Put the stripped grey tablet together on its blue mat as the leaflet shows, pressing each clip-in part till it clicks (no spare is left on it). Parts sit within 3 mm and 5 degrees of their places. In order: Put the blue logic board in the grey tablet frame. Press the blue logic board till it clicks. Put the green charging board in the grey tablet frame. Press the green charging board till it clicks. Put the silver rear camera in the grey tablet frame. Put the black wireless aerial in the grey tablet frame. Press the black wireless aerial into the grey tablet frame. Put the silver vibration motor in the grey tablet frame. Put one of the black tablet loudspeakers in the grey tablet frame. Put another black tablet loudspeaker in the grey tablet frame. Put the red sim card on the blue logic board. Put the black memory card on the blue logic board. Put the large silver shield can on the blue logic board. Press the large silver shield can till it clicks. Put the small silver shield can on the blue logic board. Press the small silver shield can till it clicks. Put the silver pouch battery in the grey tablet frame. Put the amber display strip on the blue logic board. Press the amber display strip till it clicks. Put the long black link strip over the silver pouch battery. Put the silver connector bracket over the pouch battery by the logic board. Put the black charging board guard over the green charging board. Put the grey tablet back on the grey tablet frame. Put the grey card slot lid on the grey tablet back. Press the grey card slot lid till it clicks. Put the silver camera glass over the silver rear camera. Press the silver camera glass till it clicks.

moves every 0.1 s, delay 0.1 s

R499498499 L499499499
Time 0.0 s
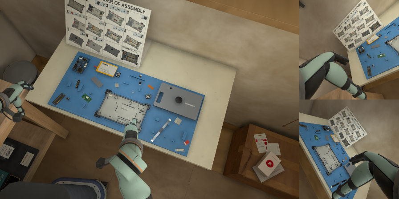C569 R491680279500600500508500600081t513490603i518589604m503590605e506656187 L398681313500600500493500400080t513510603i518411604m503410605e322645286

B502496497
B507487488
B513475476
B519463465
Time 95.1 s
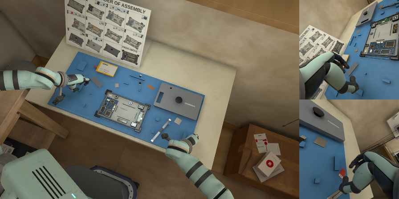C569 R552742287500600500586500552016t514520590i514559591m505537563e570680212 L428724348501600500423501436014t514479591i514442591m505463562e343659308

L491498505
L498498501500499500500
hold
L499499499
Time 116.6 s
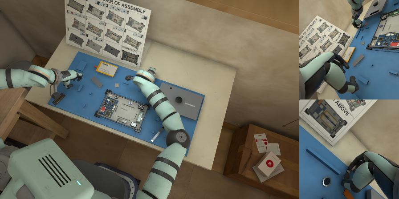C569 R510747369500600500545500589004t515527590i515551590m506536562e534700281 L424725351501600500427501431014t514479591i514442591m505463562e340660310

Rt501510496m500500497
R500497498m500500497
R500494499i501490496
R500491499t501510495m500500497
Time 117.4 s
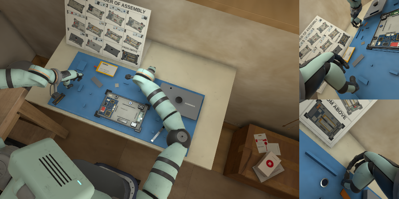C569 R510744368500600500545500589004t515527590i517550592m506537555e534698281 L424724351501600500427501431014t514479591i514442591m505463562e340659310

hold
R500493498500498500500m500501499
R500488498500495500500
R499491498500490500500
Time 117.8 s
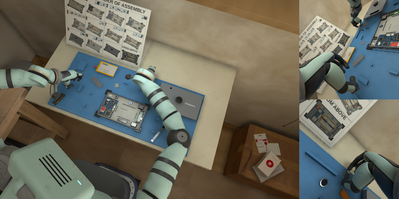C569 R510743369500600500543500590004t515527591i515550592m506537554e535697280 L424724351501600500427501431014t514479591i514442591m505463562e340659310

R499496497500486500500
R500499497500483500500
R499499498500482500500
R499498498500482500500
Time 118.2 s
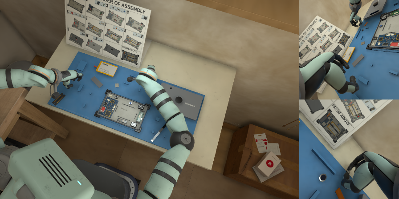C569 R509742368501600500522500598004t515527591i515550592m506538553e538698278 L424724351501600500427501431014t514479591i514442591m505463562e340659310

R499498497500482501500
R499499497500482501500
R499498497500482501500
R499499497500482500500
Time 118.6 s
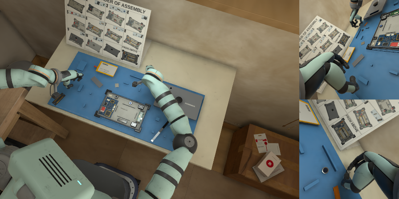C569 R508741368500600500494500600004t515527591i515550592m506538553e540700276 L424724351501600500427501431014t514479591i514442591m505463562e340659310

R499499498501482500500
R498499498500482500500
R498498497500482500500
R499498497500482500500
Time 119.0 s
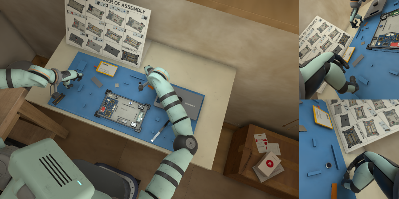C569 R508741367500600500471500596004t515527591i515550592m506538553e540701276 L424724351501600500427501431014t514479591i514442591m505463562e340659310

R499499497500482501500
R498499497500482501500
R499499497500482500500
R499498497500482499500
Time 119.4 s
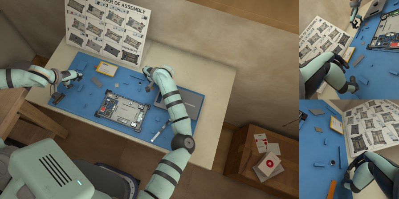C569 R507742367499600500446499584004t515527591i515550592m506538553e538703277 L424724351501600500427501431014t514479591i514442591m505463562e340659310

R498498497500482500500
R498498498500482500500
R499498498500483499500
R499498497500483499500
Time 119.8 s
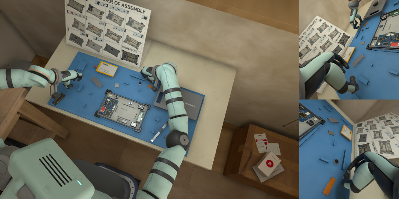C569 R506741366500600500422500563004t515527591i515550592m506538553e531702282 L424724351501600500427501431014t514479591i514442591m505463562e340659310

R499499497500482500500
R499498497500482500500
R498498496500485500500e452472518
R498499494500491499500e460476513
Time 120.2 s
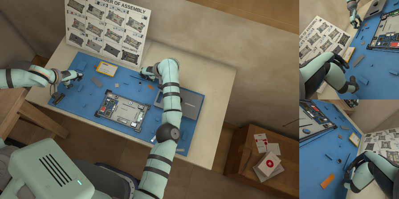C569 R506741366499600500408499540004t515527591i515550592m506538553e517694288 L424724351500600500427500431014t514479591i514442591m505463562e340659310

R497499493e482490506
R500497495500499499500e496499501
Re501501500
hold
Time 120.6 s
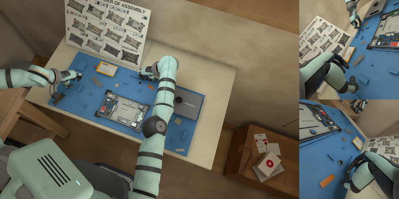C569 R505742366500600500406500535004t515527591i515550592m506538553e512691290 L424724351501600500427501431014t514479591i514442591m505463562e340659310

hold
hold
R499498495
hold
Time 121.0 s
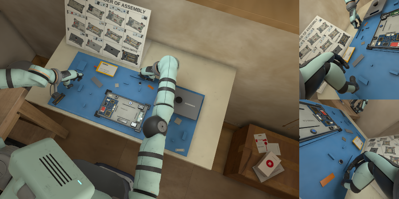C569 R506742366500600500406500535004t515527591i515550592m506538553e512691290 L424724351501600500427501431014t514479591i514442591m505463562e340660310

R498498495500499500500e509507497
R493498492500496500500e522515494
R487498486500492500500e526519491
R481497480500488501500e518516493
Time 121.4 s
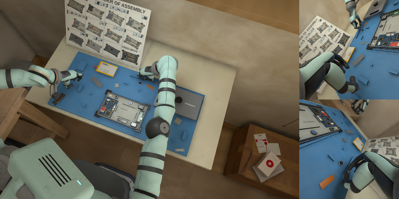C569 R503741365501600500405501531004t515527591i515550592m506538553e520696287 L424724351501600500427501431014t514479591i514442591m505463562e340660310

R477496479500485501500e508511496
R474496479500484501500e501508498
R474497480500484501500
R474496480500483501500
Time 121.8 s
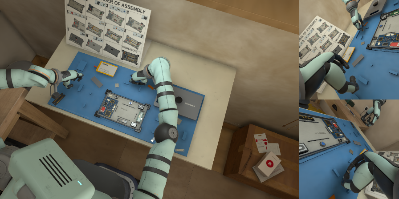C569 R493741357501600500400501509004t515527591i515550592m506538553e523701285 L424724351501600500427501431014t514479591i514442591m505463562e340659310

R475496480500483500500
R477496481500484500500
R480497483499484501500
R482498486499484501500
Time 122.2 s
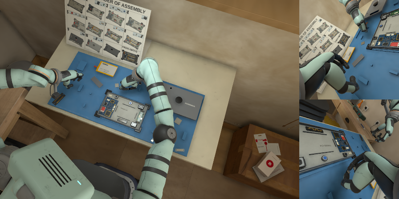C569 R483740350501600501401501487004t515527591i515550592m506538553e522702286 L424724351501600500427501431014t514479591i514442591m505463562e340659310

R484498488500484500500
R486498488500484500500
R487498488499484500500
R487498488500484500500
